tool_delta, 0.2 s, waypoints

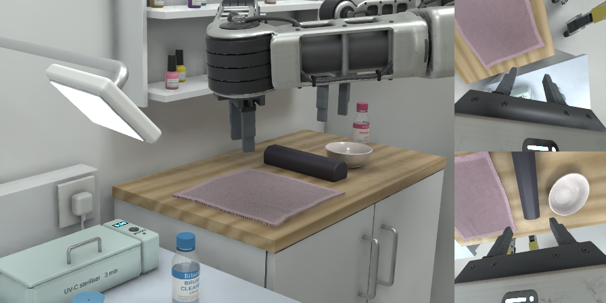R 231 307 1434, 1 100 -1, 62 0 78, 76. L 32 293 1142, 5 99 10, 29 8 -95, 54. Base. Camera 1274, 1 27 96, 100 -2 0

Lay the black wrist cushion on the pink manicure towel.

R524505536500501505500 L531509524505503463484 B500500500
